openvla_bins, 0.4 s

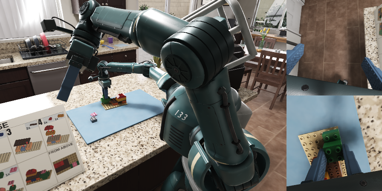R -259 1 1240, -1 89 45, -50 -40 77, 30. L -188 -2 428, -32 94 -13, -40 -1 91, 110. Base. Camera 646, 1 -89 -46

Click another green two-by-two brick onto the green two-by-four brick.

128 131 130 128 128 128 0 128 128 128 128 128 128 255 128 128 128
